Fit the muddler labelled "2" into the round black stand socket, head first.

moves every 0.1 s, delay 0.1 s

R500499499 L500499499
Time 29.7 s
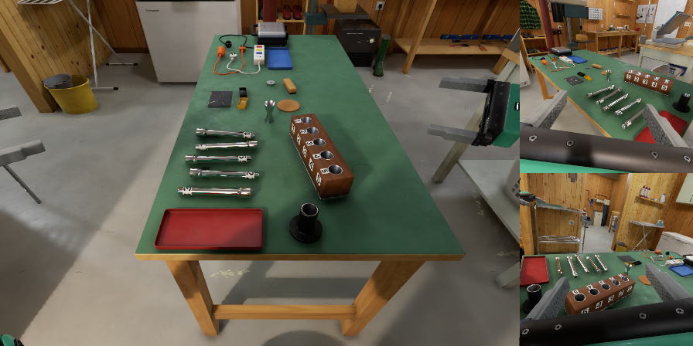C545 R590573367413511548542463583110e625628273 L400572349568516572570514430110e389642268

L501499499
L503499501500501500500
L507500504499502500500
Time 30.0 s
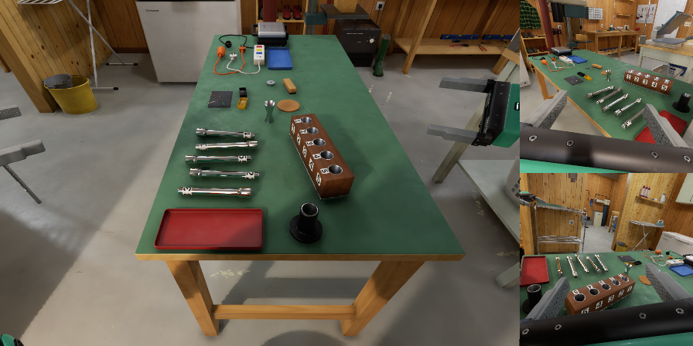C545 R589573367413511548542463583110e625628273 L400572349568516572570514430110e389642268

L512501508499504500500e502498510
L517502511498505500500e504498514
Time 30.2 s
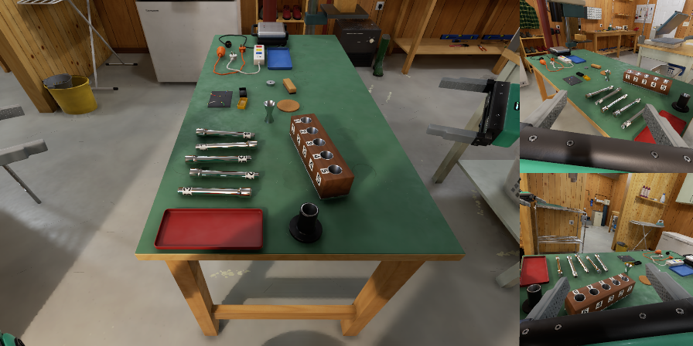C545 R589573367413511548542463583110e625628273 L401572350569516571569514429110e389642269

L522502514498507501500e505497517
L528502517497508501500e505495520
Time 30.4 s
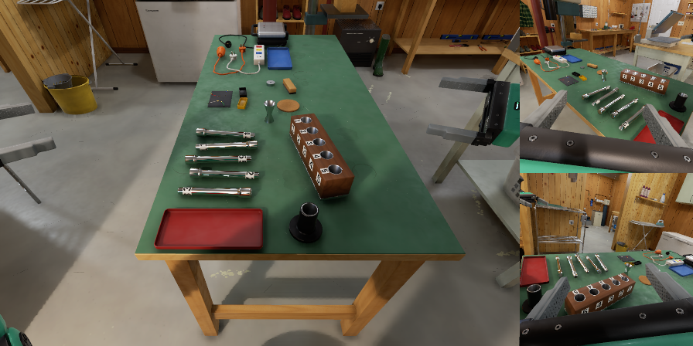C545 R589573367413511548542463583110e625628273 L405572353571517568567513427110e390642272

L534503519497509502500e506494522
L539503520496511502500e507492525
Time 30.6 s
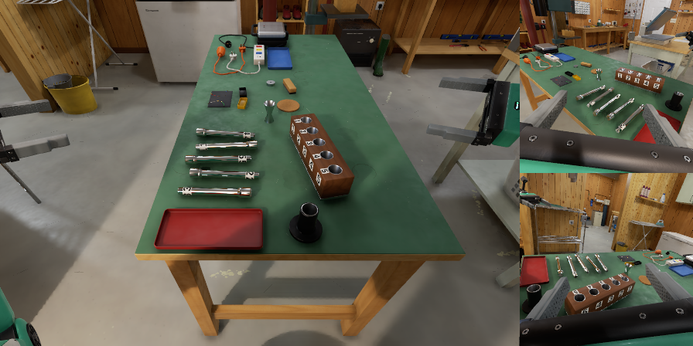C545 R589573367413512548542463583110e625628273 L410573356575519563562512423110e391641276

L543503520496512503500e507490527
L548504520495512505500e508488529
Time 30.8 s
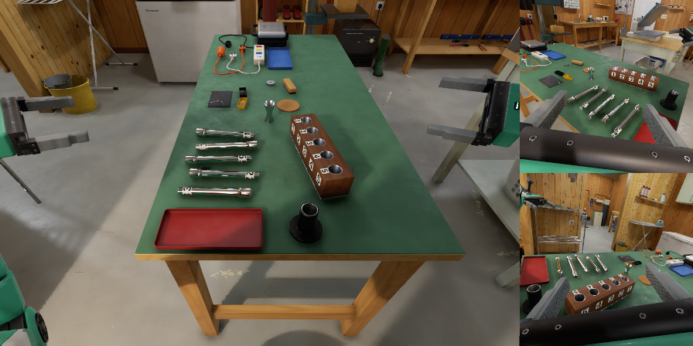C545 R589573367413512548542463583110e625628273 L418574361579522557556510418110e392639281

L553504519495513506500e509487531
L556505517495513507500
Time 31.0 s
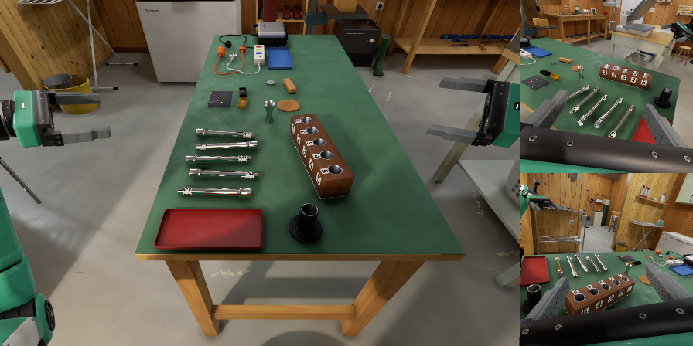C545 R589573367413512548542463583110e625628273 L428576365583527548548509413110e394637286

L558507515495514509500
L560508513495514511500
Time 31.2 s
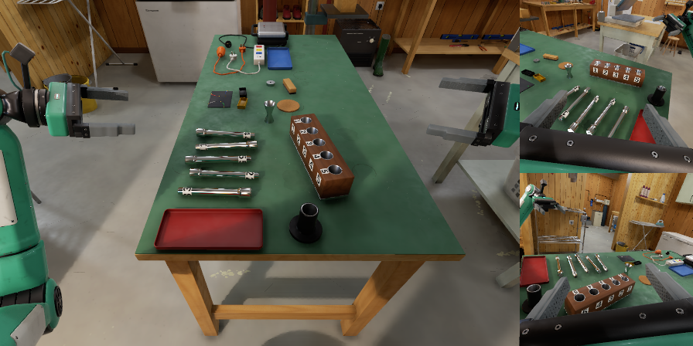C545 R589573367413511548542463583110e625628273 L439577369586532539539507408110e395634293

L560509510495513512500e510477534
L558512507495513514500e509474533
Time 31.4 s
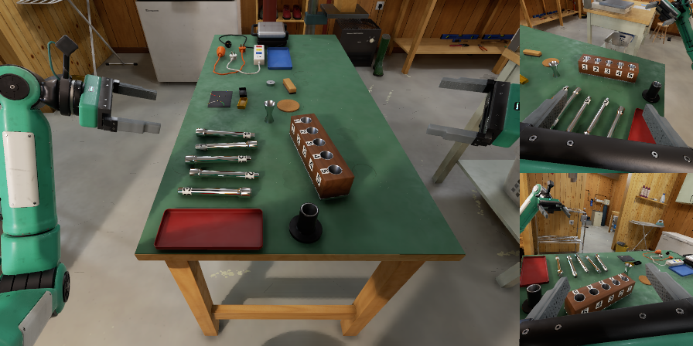C545 R589573367413511548542463583110e625628273 L452579373587540528528506404110e398630300

L555514505495512516500e509472532
L551516503496511517500e511471531
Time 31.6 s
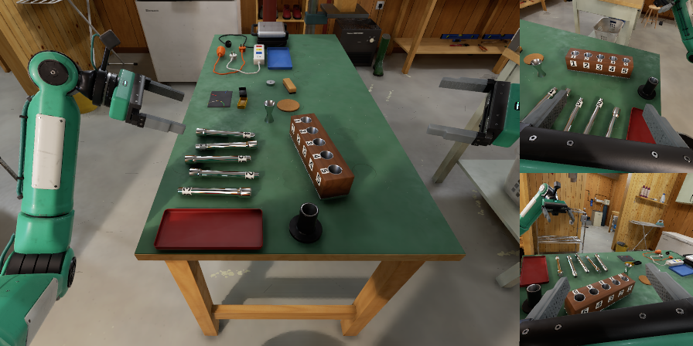C545 R589573367413511548542463583110e625628273 L464582375585550518519505402110e399624307

L546519502497510518500e510470529
L540521501498509519500e510469527
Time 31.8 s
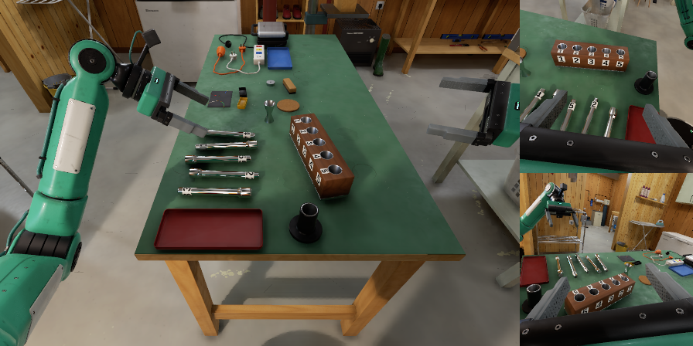C545 R589573367413511548542463583110e625628273 L475585376579560510510503401110e402618314

L533523500498508520500e510467525
L526523501498506520500e509467522
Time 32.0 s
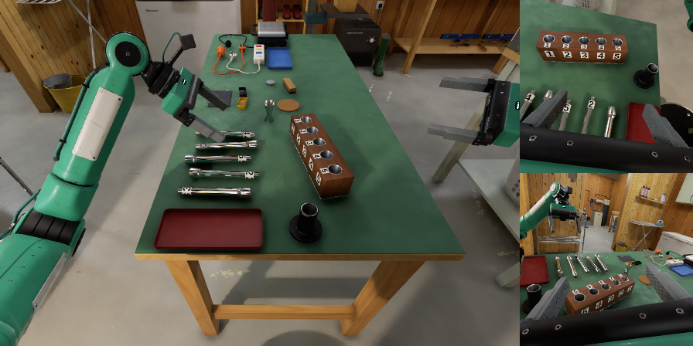C545 R589573367413511548542463583110e625628273 L484590376571571503503502400110e404611319

L519524502499505521500e509467520
L511523503500503520500e508468518
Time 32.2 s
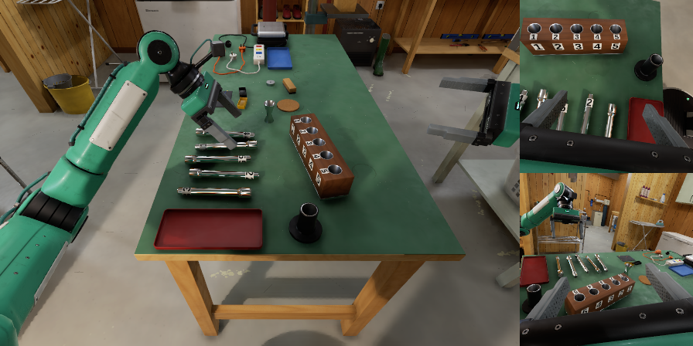C545 R589573367413511548542463583110e625628273 L490595377559580498498500400110e405605324

L505521505501502520500e507469516
L499519506501501519500e507470514
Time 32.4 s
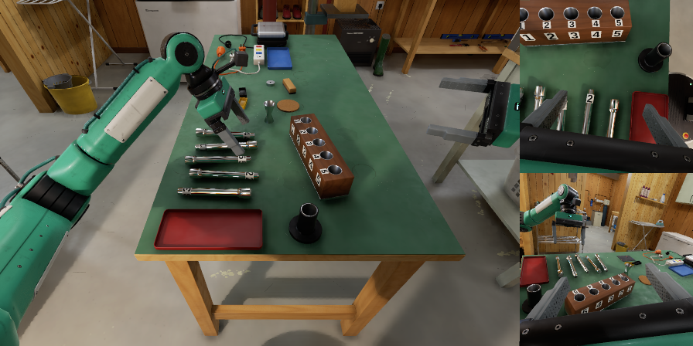C545 R589573367413511548542463583110e625628272 L493601378547588496495499400110e407598328

L495517507501501518500e507471512
L491515508502500517500e505472510
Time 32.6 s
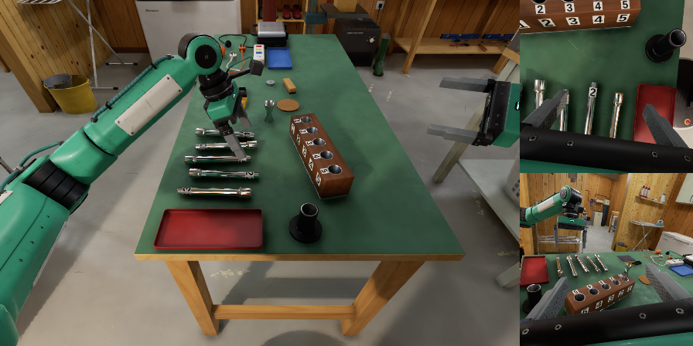C545 R589573367413511548542463583110e625628272 L493605379534594496494498400110e408592331

L489513508502499516500e504475508
L487510508502499514500e505479507
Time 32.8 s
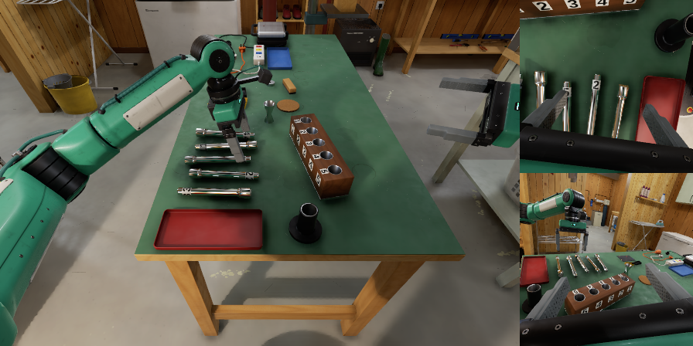C545 R589573367413511548542463583110e625628272 L491609381522598497494498400110e409586333

L487507507502499512500e504482505
L488505506502499510500e504485504
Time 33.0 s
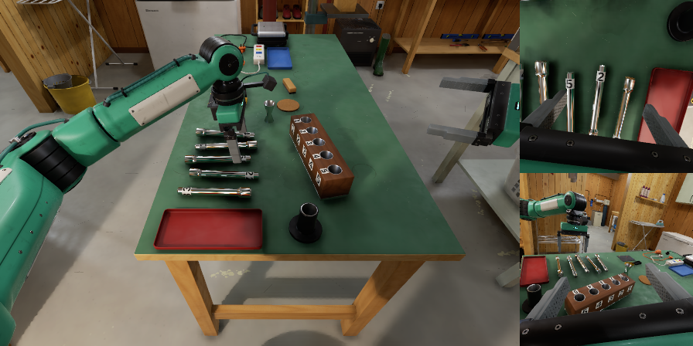C545 R589573367413511548542463583110e625628273 L489611383511599498495499400110e409581334

L489503505501499508500e503487503
L492502504501499506500e502490502
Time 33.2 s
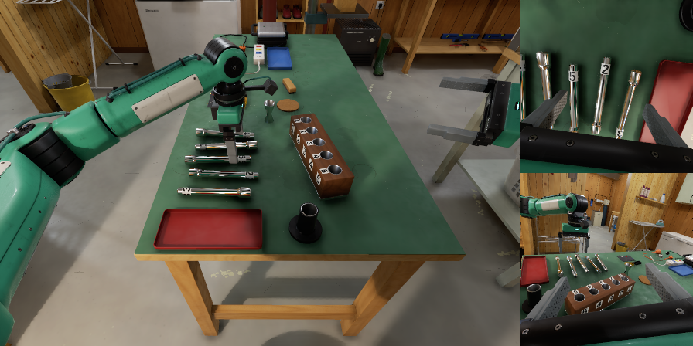C545 R589573367413511548542463583110e625628272 L487613384503600499496499400110e410578335

L494500502
hold
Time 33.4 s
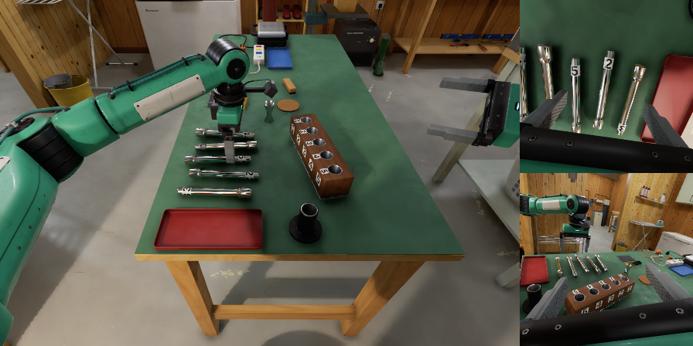C545 R589573367413511548542463583110e625628272 L485613385499600500496500400110e410575335

hold
hold
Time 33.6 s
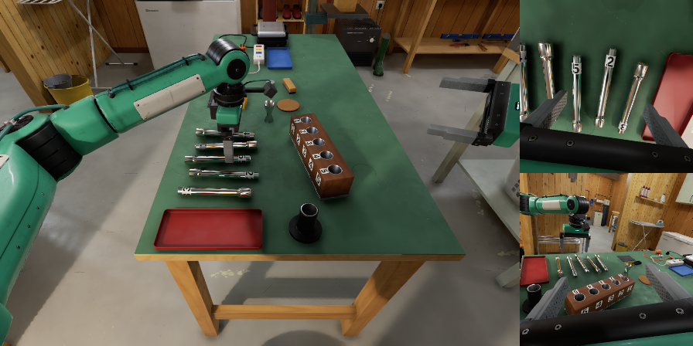C545 R589573367413511548542463583110e625628272 L484613385498600500497500400110e410575335

L500500500500500501500
L500500500500500501460
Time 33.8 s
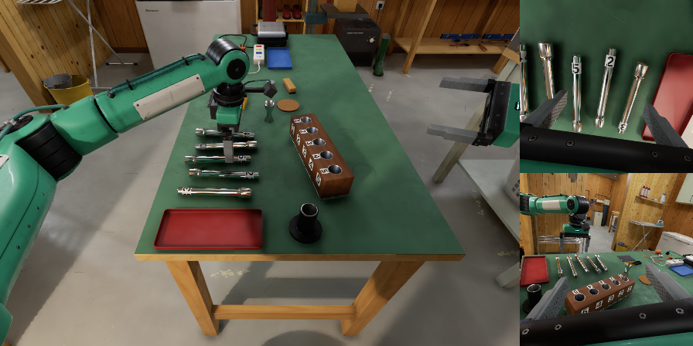C545 R589573367413511548542463583110e625628272 L484613385498600500497500400110e410575335

L497505499500500500460
L493514499500500499460
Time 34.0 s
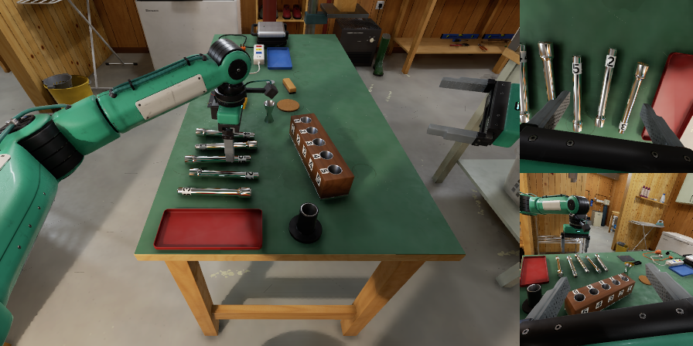C545 R589573367413511548542463583110e625628272 L484614386497600500497500400091e410575335

L490524499500500500466
L489528500500499500500
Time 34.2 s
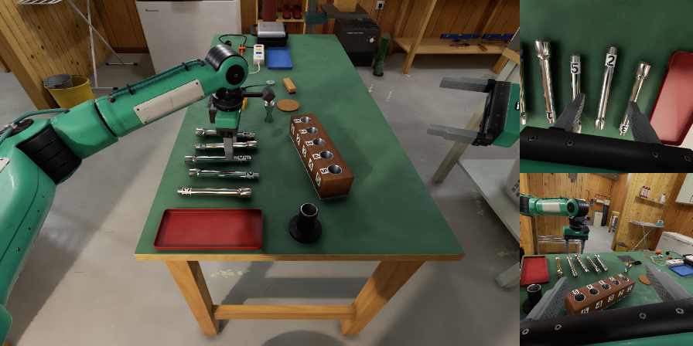C545 R589573367413511548542463583110e625628273 L483617386498600500497500400052e409576335

L490530499
L491530499
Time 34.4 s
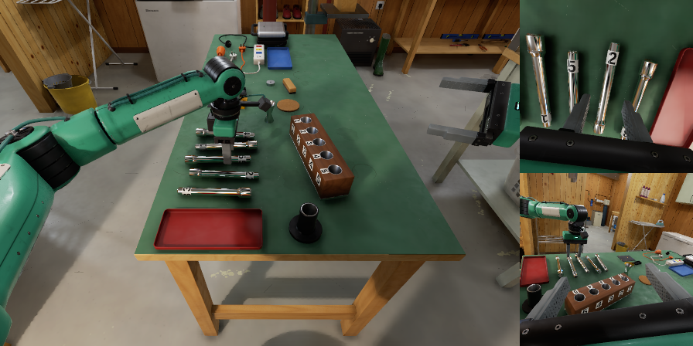C545 R589573367413511548542463583110e625628272 L481624386498600500497500400046e408579334

L492529499
L493527500
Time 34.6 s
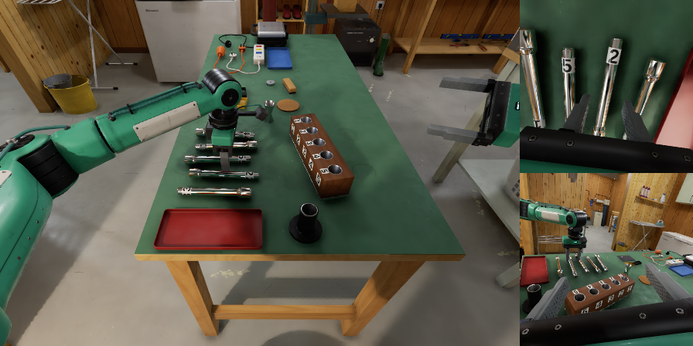C545 R589573367413511548542463583110e625628272 L479630386498600500497500400046e406583332

L495522500e498508497
L497519499e499506498
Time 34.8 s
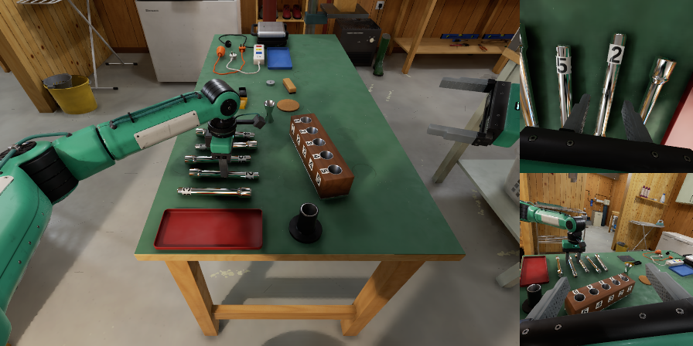C545 R589573367413511548542463583110e625628272 L478636386497600500497499400046e405586331

L498515499
L498513499
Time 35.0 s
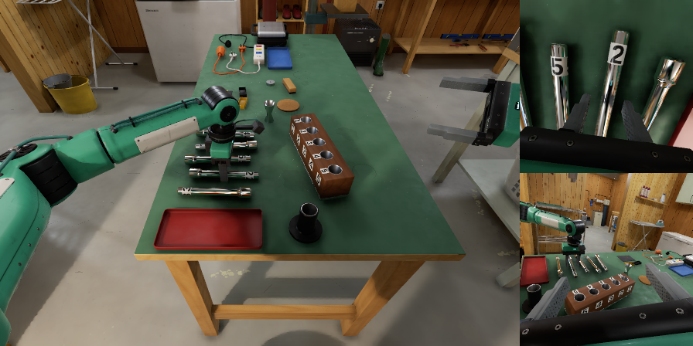C545 R589573367413511548542463583110e625628273 L477640386498600500497500400046e405586331

L499508499
hold
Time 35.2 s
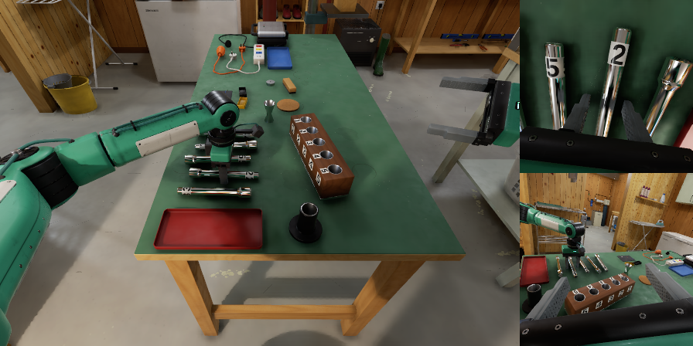C545 R589573367413511548542463583110e625628273 L477642386497600500498500400046e405588330

hold
hold
hold
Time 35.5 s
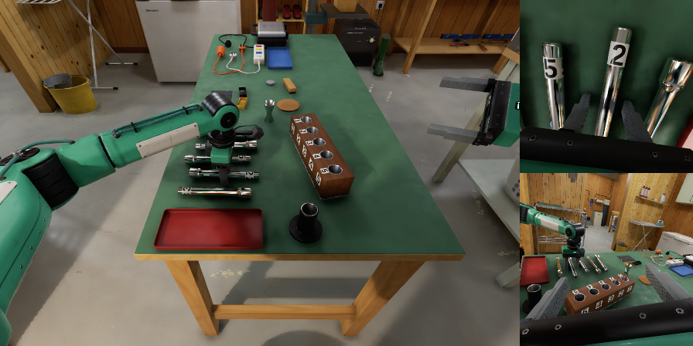C545 R589573367413511548542463583110e625628273 L477643386497600500498500400046e405588330

hold
L499498499
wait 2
